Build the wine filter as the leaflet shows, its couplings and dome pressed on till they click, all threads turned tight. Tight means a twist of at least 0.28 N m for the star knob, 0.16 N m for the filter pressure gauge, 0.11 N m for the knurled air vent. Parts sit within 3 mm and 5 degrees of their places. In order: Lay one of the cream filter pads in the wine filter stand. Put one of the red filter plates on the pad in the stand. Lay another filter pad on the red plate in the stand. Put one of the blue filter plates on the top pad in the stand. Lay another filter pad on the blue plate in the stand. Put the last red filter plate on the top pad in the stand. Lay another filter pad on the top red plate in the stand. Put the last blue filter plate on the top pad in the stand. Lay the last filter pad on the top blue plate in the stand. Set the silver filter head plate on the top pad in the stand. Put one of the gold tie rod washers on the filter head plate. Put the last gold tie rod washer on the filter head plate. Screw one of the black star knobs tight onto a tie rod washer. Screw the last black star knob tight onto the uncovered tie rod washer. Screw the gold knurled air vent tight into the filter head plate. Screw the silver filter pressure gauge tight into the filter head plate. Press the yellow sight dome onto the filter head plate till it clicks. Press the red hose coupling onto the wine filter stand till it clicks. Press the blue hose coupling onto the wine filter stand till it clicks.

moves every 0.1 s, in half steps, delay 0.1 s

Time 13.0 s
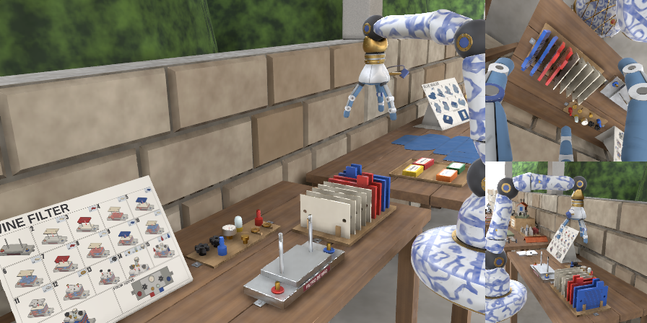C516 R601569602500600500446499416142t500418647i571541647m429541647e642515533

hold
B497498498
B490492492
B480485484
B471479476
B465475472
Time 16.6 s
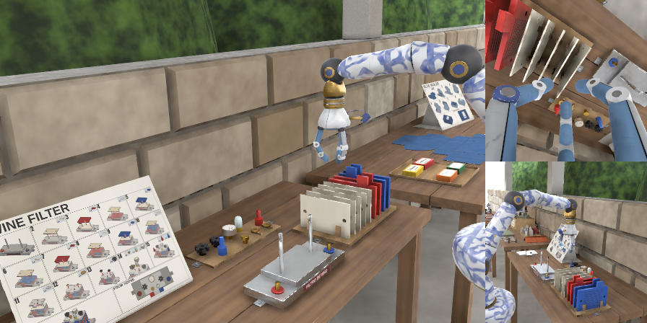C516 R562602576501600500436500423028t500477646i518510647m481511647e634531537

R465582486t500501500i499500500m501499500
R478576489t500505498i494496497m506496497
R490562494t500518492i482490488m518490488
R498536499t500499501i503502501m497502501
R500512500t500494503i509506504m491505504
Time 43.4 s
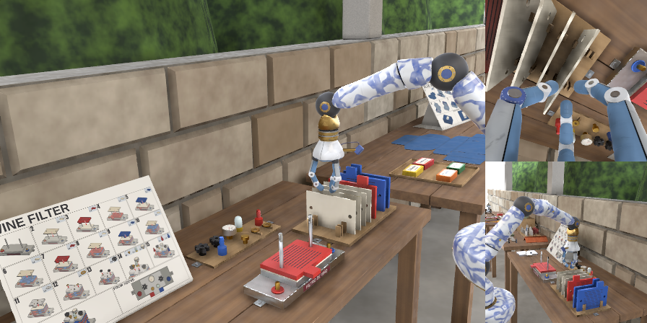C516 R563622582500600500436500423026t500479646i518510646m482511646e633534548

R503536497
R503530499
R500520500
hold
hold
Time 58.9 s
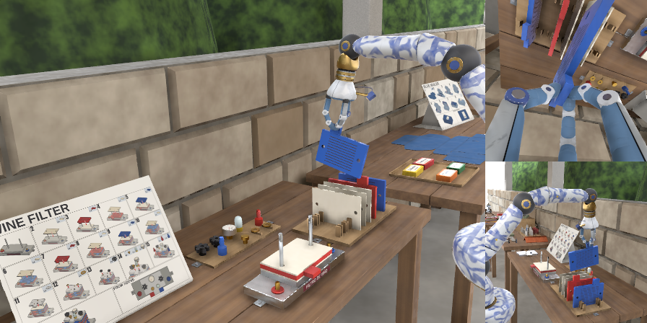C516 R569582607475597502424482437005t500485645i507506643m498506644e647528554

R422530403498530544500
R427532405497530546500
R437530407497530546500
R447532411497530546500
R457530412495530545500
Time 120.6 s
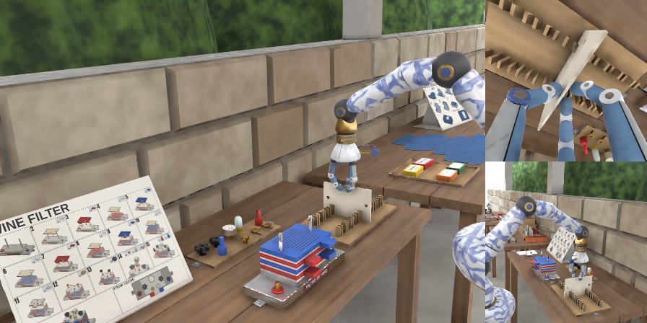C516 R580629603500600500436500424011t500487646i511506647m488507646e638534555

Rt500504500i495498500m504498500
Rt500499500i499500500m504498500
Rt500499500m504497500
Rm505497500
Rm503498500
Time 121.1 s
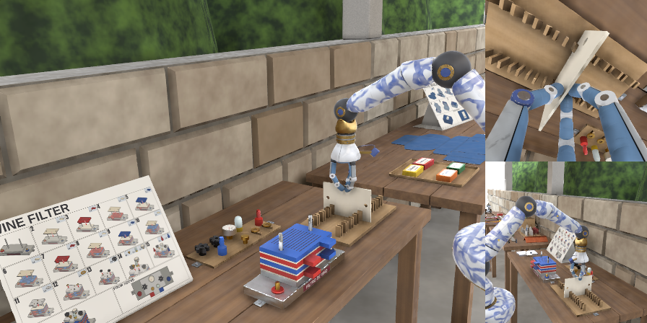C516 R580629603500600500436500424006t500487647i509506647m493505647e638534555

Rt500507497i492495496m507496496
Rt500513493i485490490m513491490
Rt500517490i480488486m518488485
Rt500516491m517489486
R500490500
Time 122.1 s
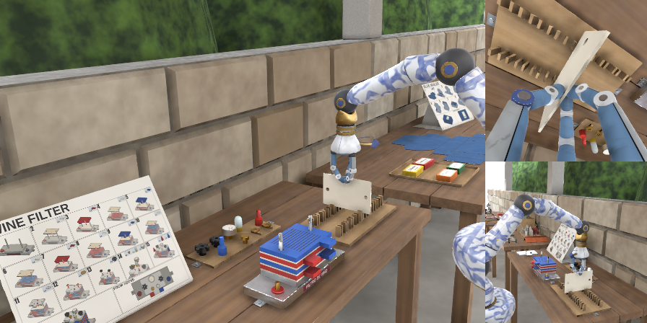C516 R579615602499600500435500424000t500489646i506504645m495504646e641531553

R443442465498510516500
R423464451496518526500
R416478440494524536500
R421490437493528540500
R428494436493530545500
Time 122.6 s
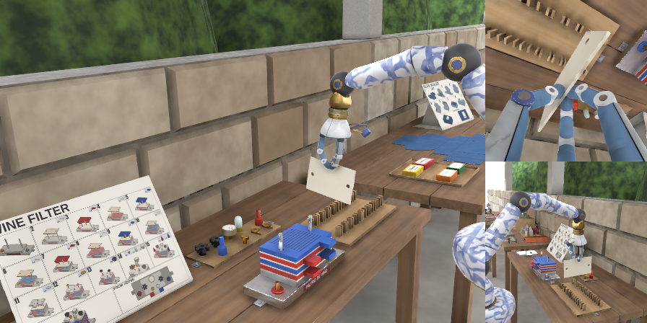C516 R563606591479598499427484434000t500489646i506504645m495504646e643527548

R433498435493530545500
R437498430493530545500
R440498427495530545500
R446496423495530545500
R453496422495530545500
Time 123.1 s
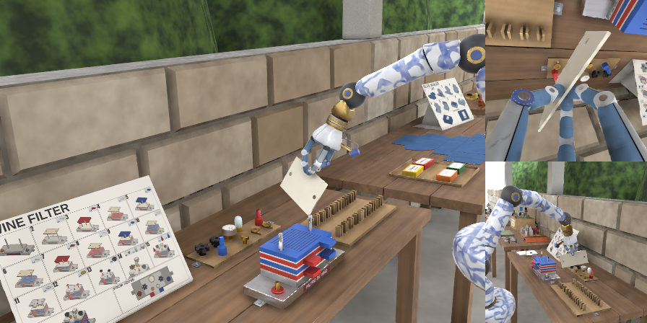C516 R545605574445583505424452456000t500489646i506504645m495504646e649522539

R459498418496530543500
R467498414496532543500
R472496412496532543500
R480496413496532543500e492500454
R488498414497530542500
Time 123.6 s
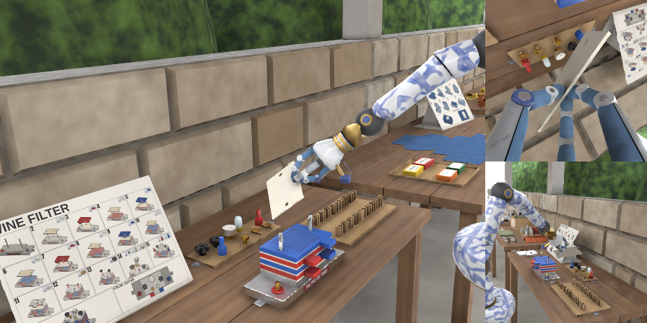C516 R535603553421557521439424478000t500489646i506504645m495504646e650520528

R497500419497530540500
R502500417497532540500
R508504419497532540500
R511508421497532540500
R515514422497532540500
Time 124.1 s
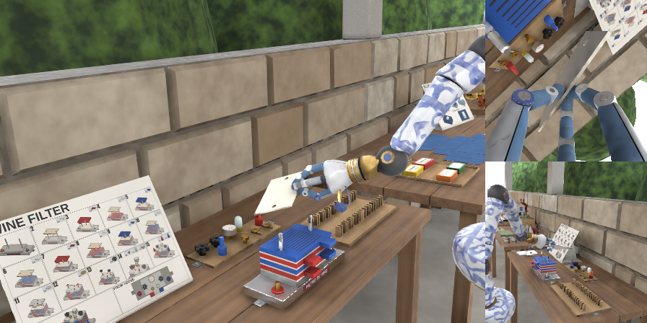C516 R536604530415526545468405496000t500489646i506504645m495504646e641525516

R519528417497532540500
R525546413498530538500
R525560424499524530500
R517564451501514520500
R509548478501506509500
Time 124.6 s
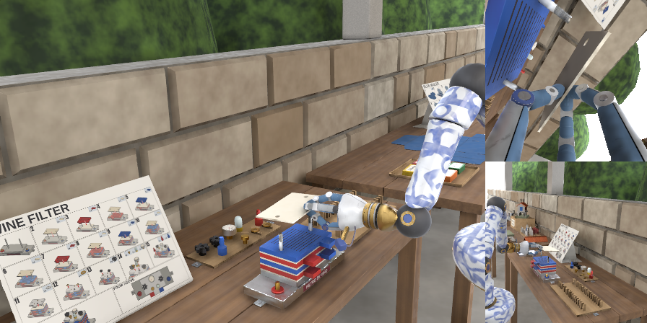C516 R541613513423506563494400502000t500489646i506504645m495504646e624543499

R503524493
hold
hold
R499500502500500500500
R499502502499500502500
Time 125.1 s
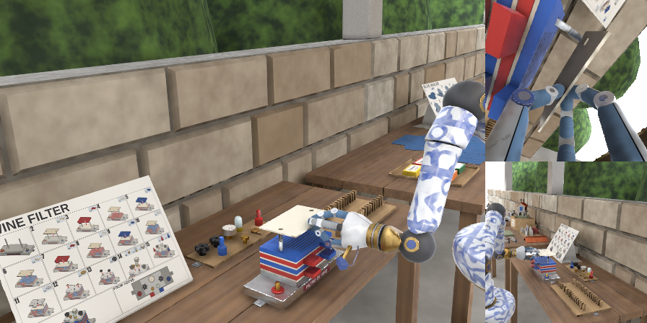C516 R542618511424504564496400501000t500489646i506504645m495504646e623546497

R499504502500498504500
R499506502502498505500
R501508503502498505500
R499508502
R499512502
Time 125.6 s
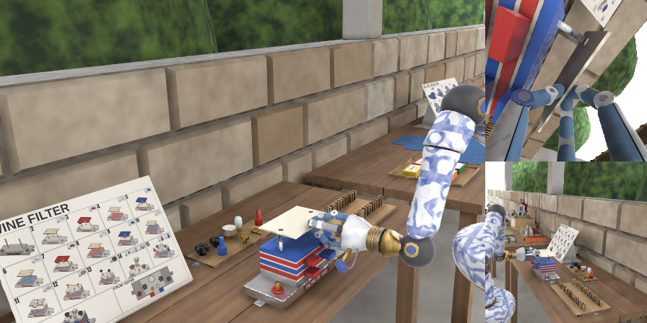C516 R542620511423500563500400500000t500489646i506504645m495504646e621548496

R500512500
R500514500500498500500
R500510500
hold
hold
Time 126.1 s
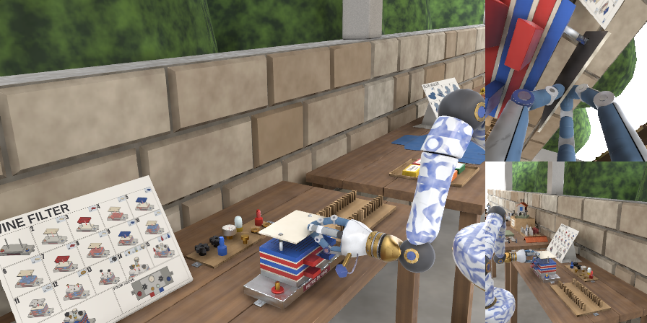C516 R542623511422500563500400500000t500489646i506504645m495504646e620550496

hold
R500506500494500493500
R500512500487500484500
R499514502484500481500
R499512502486500482500
R499508502490500487500
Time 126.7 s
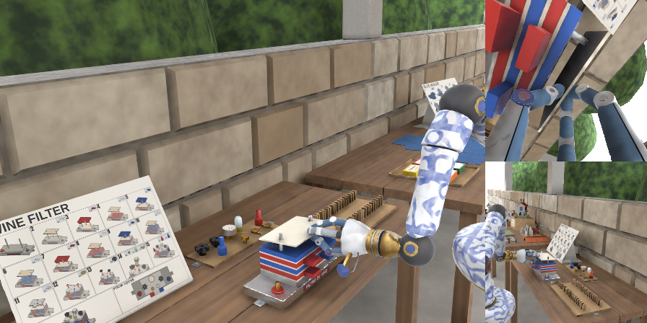C516 R542626512423513562490401509000t500489646i506504645m495504646e622546499

hold
hold
hold
R503500499t500507496i491494494m509494494
R503500497t500499500i499500500m501500500
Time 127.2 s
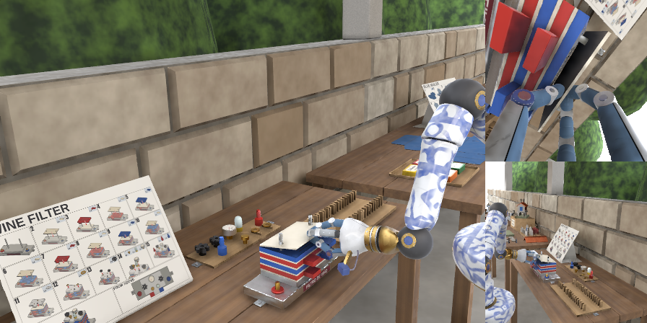C516 R542627512423518562486402512001t500489646i506504645m495504646e622545500

R507500492i501500500m499500500
R513498490t500499500i501501500m499501500
R521496485t500499499i502501499m499501499
R528494479t500498499i502501499m498501499
R538478470503494497500t500492500i509504500m490505500
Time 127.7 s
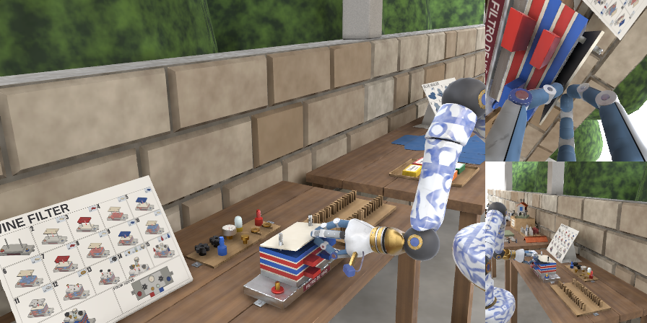C516 R546626508423518562486402512006t500486646i508506645m493505646e624544499

R544464464509486493500t500486501i514507501m485508501
R539460472517474485500t500482501i517510502m482510501
R524464482523464479500t500481500i518510501m482510500
R513468490525460475500t500482500i518510500m482510500
R509468493525460475500t500482500i517510500m483510500
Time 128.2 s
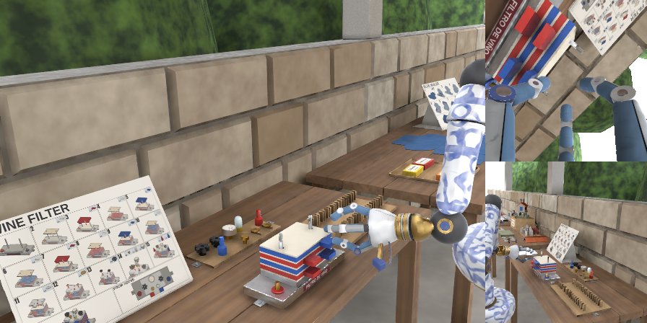C516 R553616501412523541470405489062t500459647i533519646m467519646e635532502

R506470496525458473500t500482500i517510500m483510500
R503472497527458474500t500482500i517510500m483509500
R499474497526458476500t500482500i517510500m483509500
R497474497525458475500t500482500i517509500m483509500
R497474497525458473500t500482500i516509500m484510500
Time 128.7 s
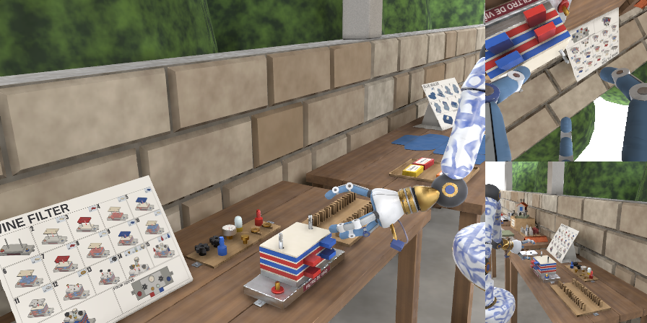C516 R553610499408537514461420454120t500430647i558534647m442533647e651521513

R494476498525458473500t500486500i515509500m485509500
R493478497525456473500t500491500
R491478495525456475500
R491478495525458473500
R492480493525458473500
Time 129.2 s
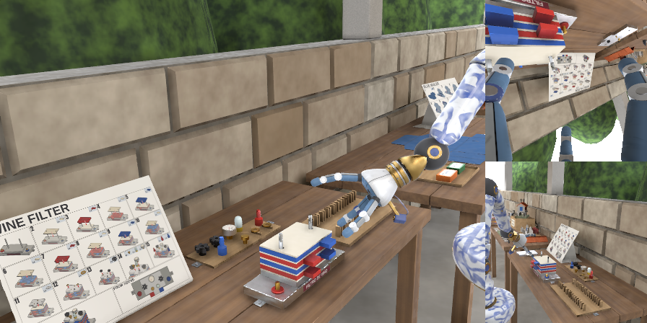C516 R552605497418557491469443424142t500418647i571541647m429541647e662516519

R490482492525458473500
R491486490525458473500
R489486485523458473500
R490490487523458475500
R489492489525458475500
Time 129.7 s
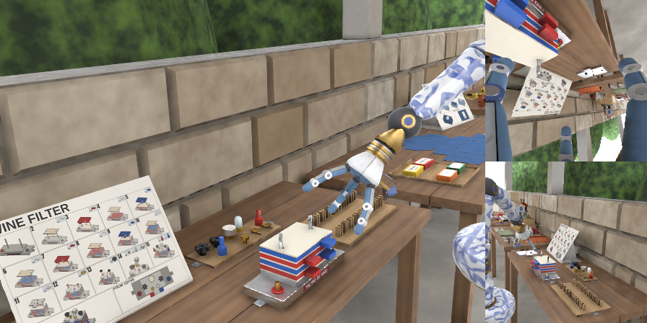C516 R550602494437575479489465407142t500418647i571541647m429541647e661517520

R489494485525458473500
R489496485525458473500
R491500486525458473500
R492504486525458475500
R491506484525458475500
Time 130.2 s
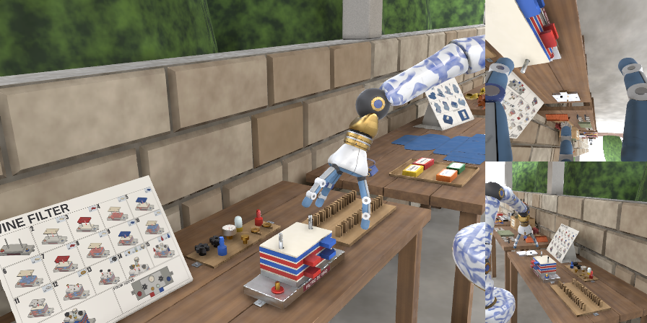C516 R548602490465591479520486403142t500418647i571541647m429541647e648522517

R493510484525458475500
R492512486525458475500
R492514486525458475500
R492518486525458475500
R494528487521464478500
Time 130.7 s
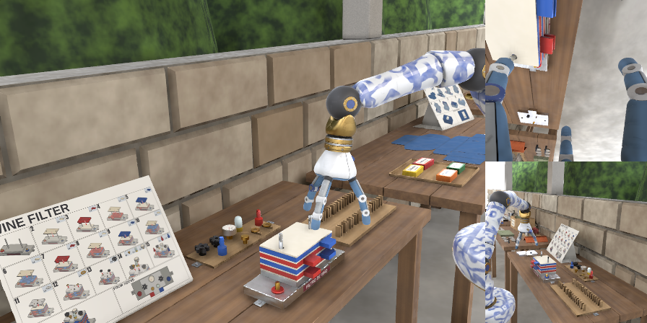C516 R547606487494600495557499418142t500418647i571541647m429541647e631533512

R496532488517474483500
R498522493510486491500
hold
hold
hold
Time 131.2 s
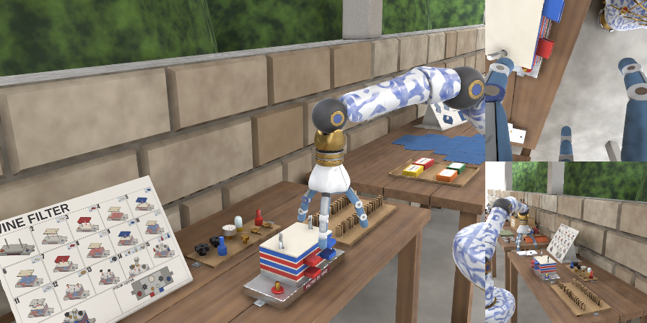C516 R547610486500600500564500423142t500418647i571541647m429541647e625539509

hold
B501504500
B504511500
B507519500
B510527500
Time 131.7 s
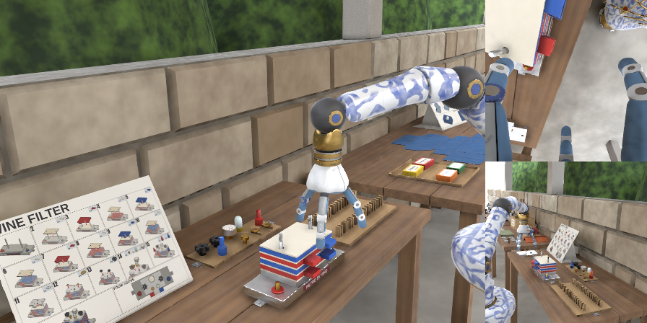C516 R543610484500600500564500423142t500418647i571541647m429541647e621539507

B512534499
B514541499
B516546500
B518552500
B520556499
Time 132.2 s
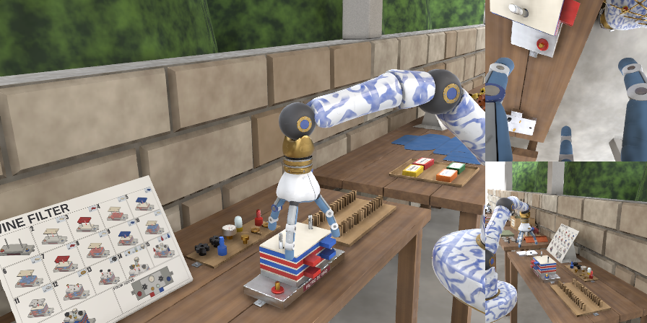C516 R524610472500600500564500423142t500418647i571541647m429541647e601539495

B521559499
B522561500
B522562500
B522562499
B522561499
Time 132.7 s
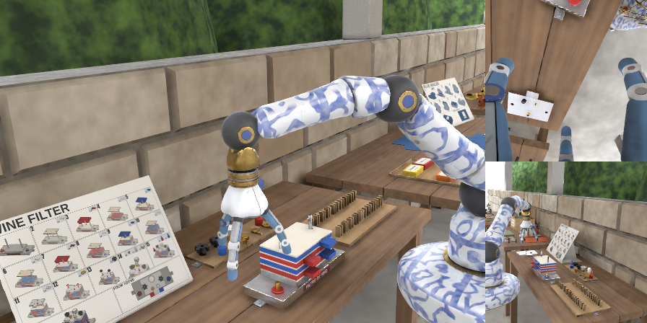C516 R495610455500600500564500423142t500418647i571541647m429541647e573539478

B521559499
B520555500
B518550500
B516545500
B514539499
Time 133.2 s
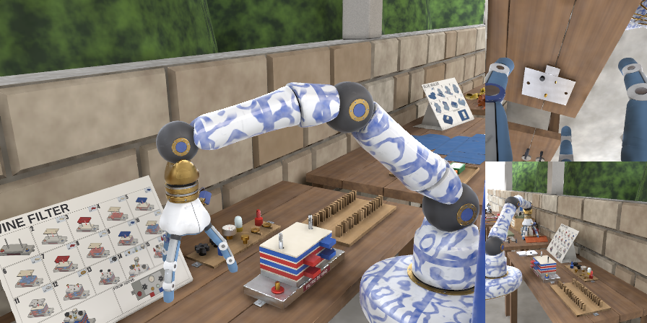C516 R469610441500600500564500423142t500418647i571541647m429541647e547539463

B512533499
B509526500
B506518500
B503510500
hold
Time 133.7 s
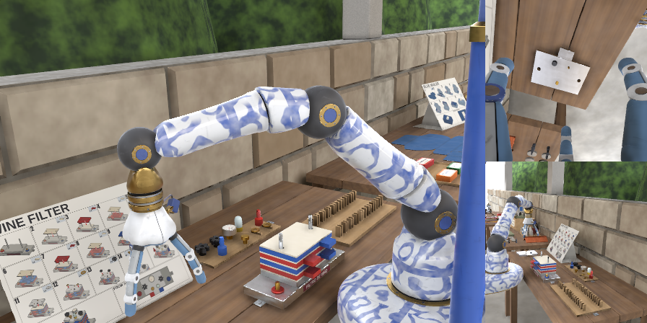C516 R458610434500600500563500423142t500418647i571541647m429541647e536539457

hold
hold
hold
hold
R493520497
R483544493
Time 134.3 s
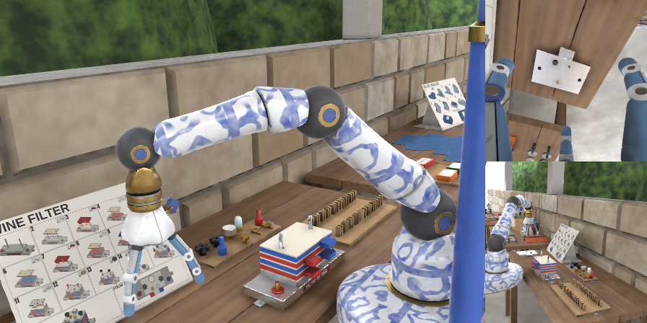C516 R458610434500600500563500423142t500418647i571541647m429541647e536540457

R471568491
R468580490
R466586489
R466586487
R472572489499498502500
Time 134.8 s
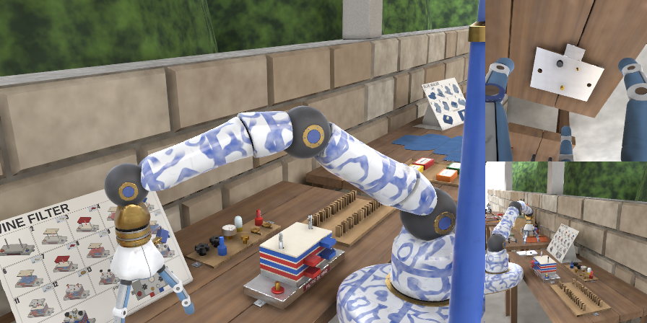C516 R450631431501600501563500423142t500418647i571541647m429541647e526552454

R477556493
R488532498
hold
hold
hold
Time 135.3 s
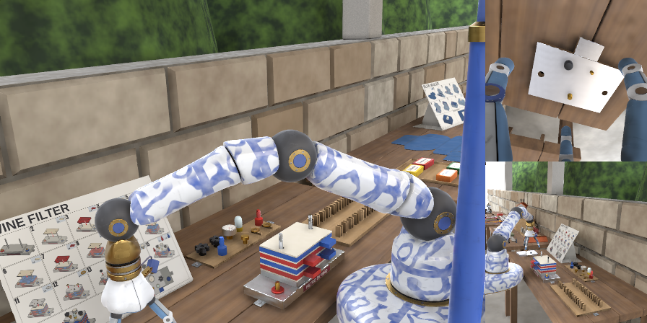C516 R447639430500600500564500423142t500418647i571541647m429541647e523558453

R499512497
R497526497
R498542495501502498500
R499550497
R501552498
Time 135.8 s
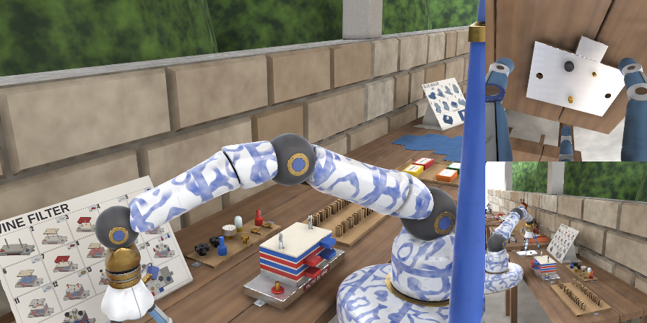C516 R446645429501600501563500423142t500418647i571541647m429541647e521562452

R502548501
R500536500
R500524500
hold
hold
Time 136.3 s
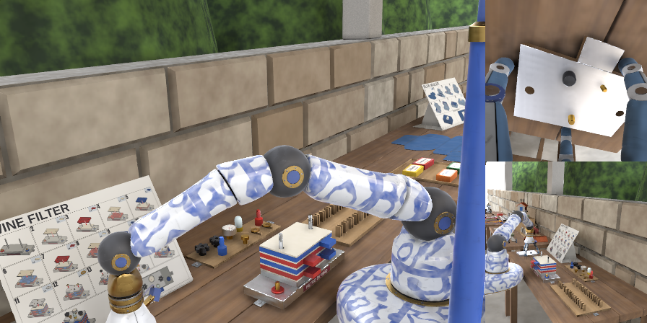C516 R446655429500600501563500423142t500418647i571541647m429541647e519565452

hold
Rt500506500i495497500m504497500
Rt500511500i490494500m509494500
Rt500511499m509495499
Rt500509499i492495499m509495499
R500500500t500497500i500501500m500501500
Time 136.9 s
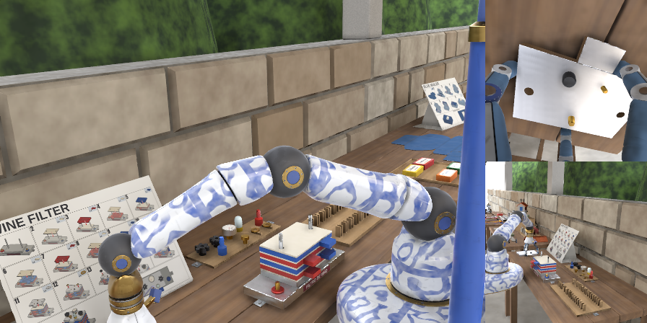C516 R446655430500600501563500423130t500427646i564537647m437536647e520565452

Rt500514504i477487503m522487503
Rt500534503i453473498m546474498
Rt500550498i437464486m562464486
R502492501m562466486
R502478501i438465486
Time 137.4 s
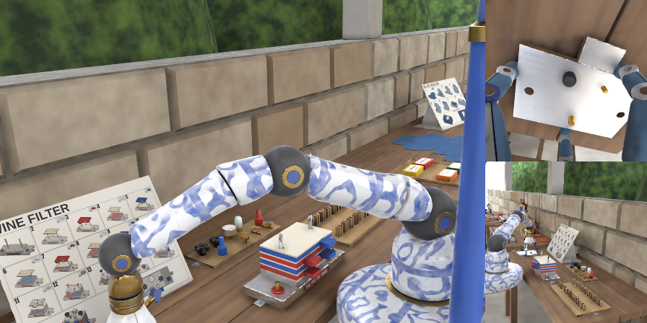C516 R446655429500600500563500423125t500429648i561535647m439533647e520565452

R511456511
R528432528
R548420549498512499500e546410524
R563424563498528499500
R571434571498552499500
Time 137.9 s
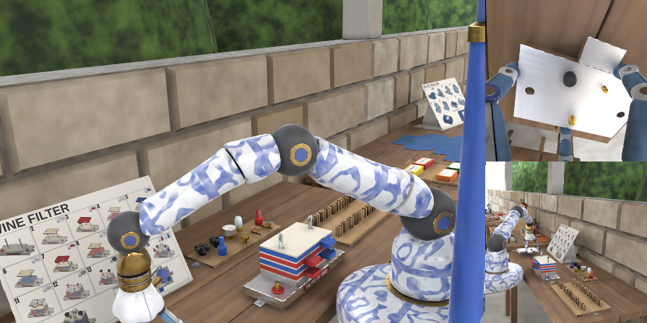C516 R455641438500600500556500417125t500429648i562535647m440534647e529548457

R576442575499572497500
R576444575499584497500
R577448577501590498500
R577450577501590498500
R579452578499590497500t500547497i438464486m562468485
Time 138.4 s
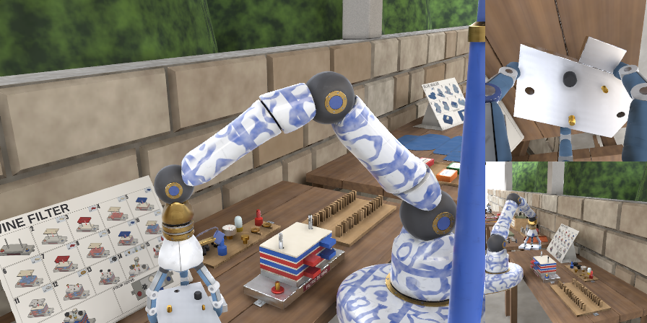C516 R472630456500600500495500400125t500429648i562535647m440534647e547529463

R580452576498590499500e574454514
R577452577500588500500
R578450575500576500500
R577450577498558499500
R578448575499536497500
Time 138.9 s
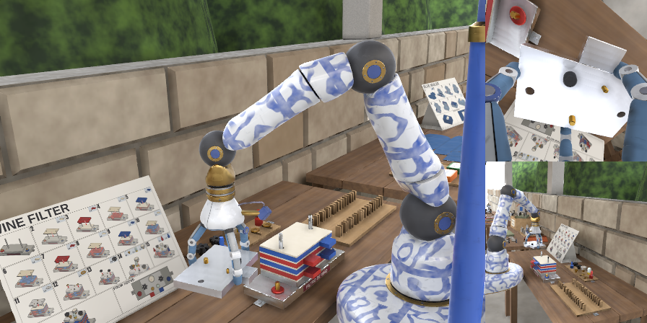C516 R494617477500600500426500432125t500430648i562535647m440534647e567518468

R578446575501518498500
R578450575
R579456578
R579472578
R575488576
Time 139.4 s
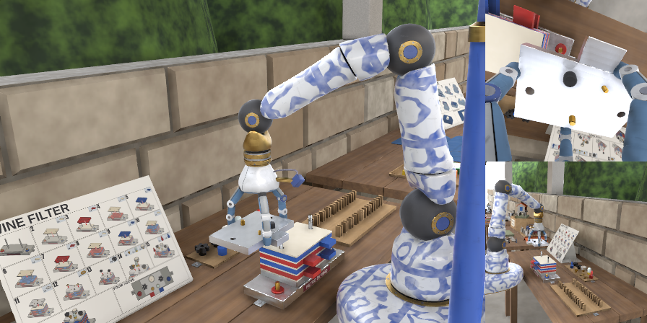C516 R514607497500600500421500438125t500430648i562535647m440534647e586514474

R562504562
R540516541
R518516520
R505506508
R501498503
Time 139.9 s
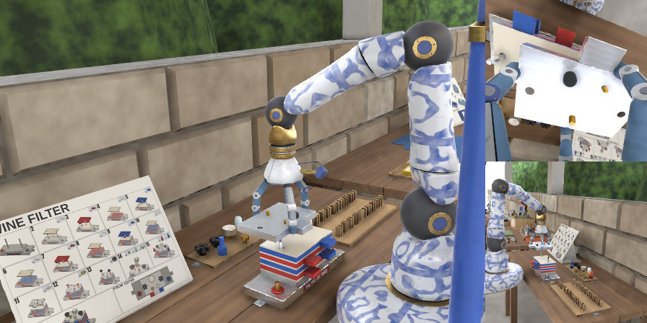C516 R523611506500600500421500438125t500430648i562535647m440534647e590514476

hold
hold
B500496500
Rm562469485 B499486500
B499473500
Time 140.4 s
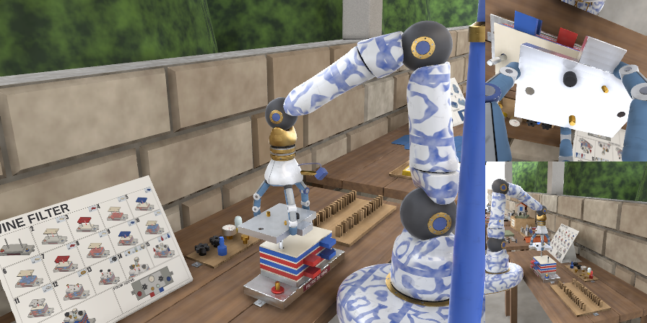C516 R525611509501600501421501438125t500430648i562535647m440535647e592514477

B498462500
B499460500
B499465500
R499494497497500501500 B499476500
R499494497t500546497i436465485
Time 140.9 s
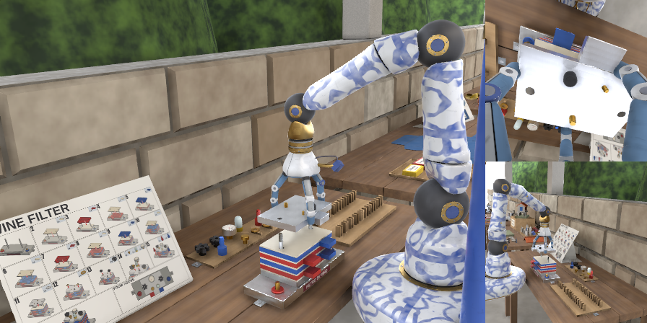C516 R537611522500600500421500438125t500430648i562535647m440535647e603514490

R499494497499500502500
hold
R500494500
hold
hold
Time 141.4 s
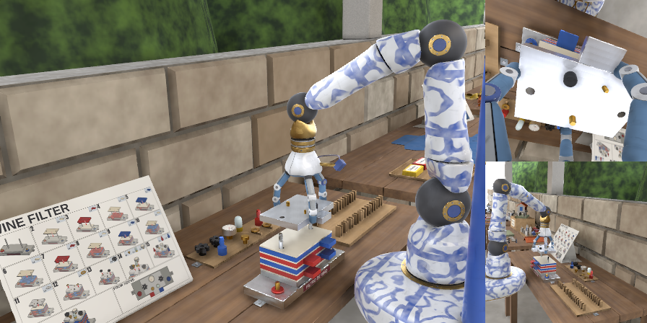C516 R537611521500600500421500438125t500430648i562536647m440535647e604514490

R501502498
R501510498
R501514498
R501514498
hold
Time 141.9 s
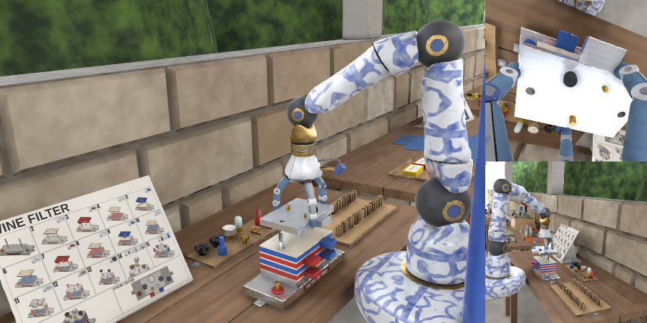C516 R537615521500600500421500438125t500430648i562536647m440535647e602514490

R500498500
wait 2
R498496506
R494498510498502499500
R495498509
hold
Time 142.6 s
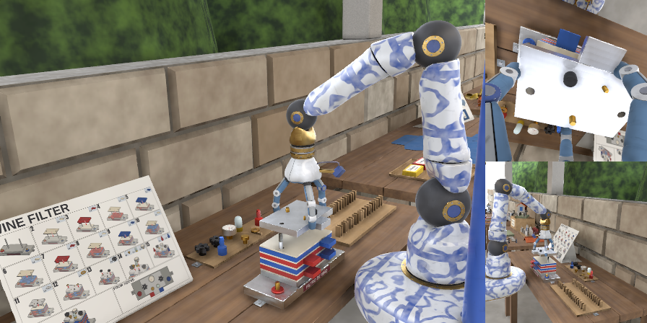C516 R536616522501600499421500439125t500430648i562536647m440535647e599514490

hold
hold
R500494500
R500498500
R500504500500500500500
R501508498
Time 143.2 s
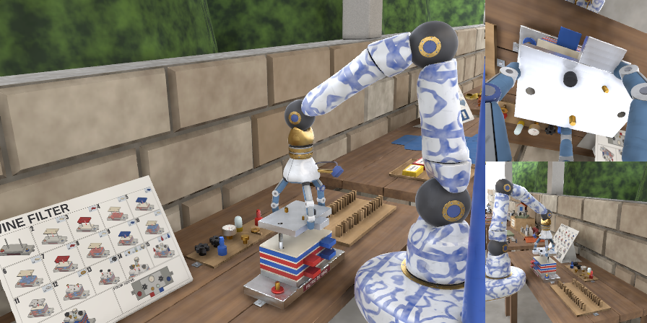C516 R536616522501600500421500439125t500430648i562536647m440535647e599514490

R501508498
R503508499
R502508501
R500504500
hold
